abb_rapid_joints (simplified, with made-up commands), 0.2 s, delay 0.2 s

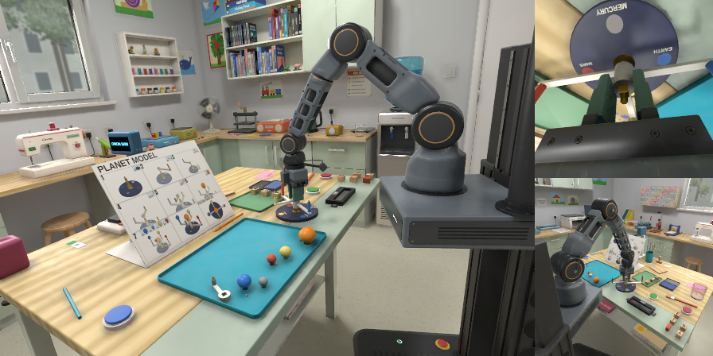R joints 22 39 113 0 28 130, 447 -154 67, 0 0 -100, -48 88 0, 24. Torso joints 548. Base. Camera 349 844 437, 18 -94 -28, -98 -17 -8
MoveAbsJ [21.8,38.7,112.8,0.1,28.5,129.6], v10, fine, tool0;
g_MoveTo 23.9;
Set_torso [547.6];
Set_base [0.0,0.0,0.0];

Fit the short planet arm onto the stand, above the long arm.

MoveAbsJ [21.8,38.8,112.8,0.1,28.3,129.6], v10, fine, tool0;
g_MoveTo 36.9;
